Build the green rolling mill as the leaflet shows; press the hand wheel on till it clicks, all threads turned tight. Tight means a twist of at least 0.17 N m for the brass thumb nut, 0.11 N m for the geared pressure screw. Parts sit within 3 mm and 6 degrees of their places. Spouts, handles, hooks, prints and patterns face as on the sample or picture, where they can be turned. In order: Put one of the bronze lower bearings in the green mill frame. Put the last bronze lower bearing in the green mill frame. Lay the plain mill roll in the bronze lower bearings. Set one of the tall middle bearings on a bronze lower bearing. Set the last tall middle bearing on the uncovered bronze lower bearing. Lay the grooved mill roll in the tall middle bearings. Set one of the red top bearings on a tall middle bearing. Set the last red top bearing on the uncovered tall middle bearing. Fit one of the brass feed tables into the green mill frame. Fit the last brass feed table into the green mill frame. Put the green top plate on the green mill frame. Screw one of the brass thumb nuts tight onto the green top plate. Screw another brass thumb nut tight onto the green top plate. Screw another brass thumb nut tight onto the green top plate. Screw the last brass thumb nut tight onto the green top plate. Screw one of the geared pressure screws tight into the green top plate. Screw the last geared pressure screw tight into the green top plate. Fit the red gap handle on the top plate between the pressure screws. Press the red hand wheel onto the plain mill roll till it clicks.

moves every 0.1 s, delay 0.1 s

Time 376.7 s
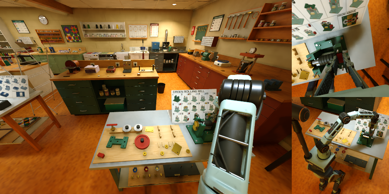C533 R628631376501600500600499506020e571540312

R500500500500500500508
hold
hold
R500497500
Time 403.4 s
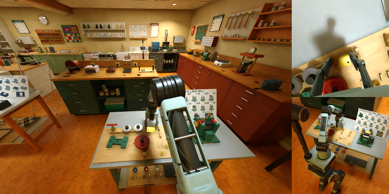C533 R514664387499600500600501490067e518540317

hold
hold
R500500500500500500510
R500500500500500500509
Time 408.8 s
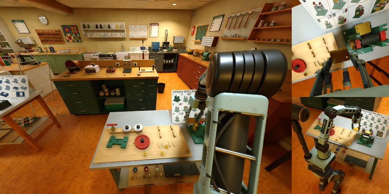C533 R584622367499600500600501501067e546519295

R550494490500498499500
R551498490500498499500
R550500490500498499500
R540506492500498499500
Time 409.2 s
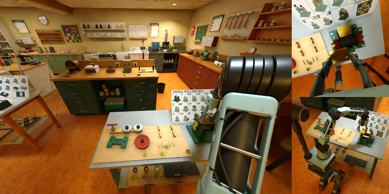C533 R606620363499600499600501504067e554521296

R528512495
R514518498
R504523499
R500525500
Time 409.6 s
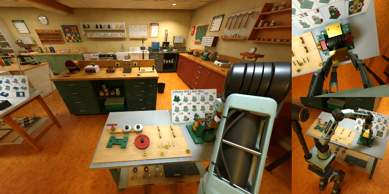C533 R616625360500600499600500506067e561525300

R499525500
R500521500
R500514500
R499507500
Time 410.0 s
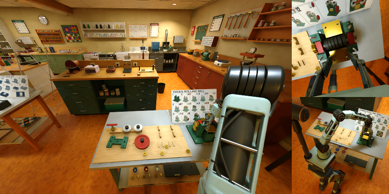C533 R617636360500600499600500506067e562527302

hold
R500499500
hold
R500500500
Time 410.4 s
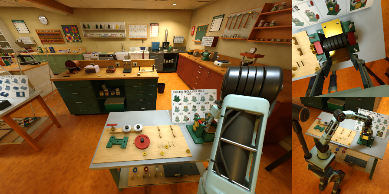C533 R617637360500600499600500506067e563528303

R499502499501499500500
R499505499
R500506499
R500506499
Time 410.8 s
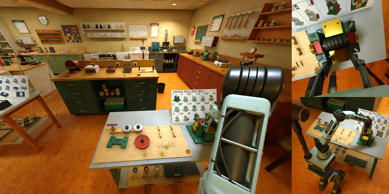C533 R616639360500600500600500507067e563528303

R500505499
R500505500
R500505500
R500505500
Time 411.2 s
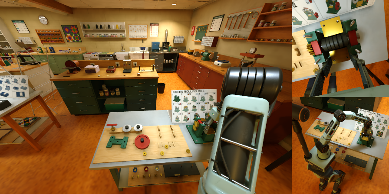C533 R616641360500600500600500507067e563529304

hold
hold
R500501500501500500510
R500501500501500500509
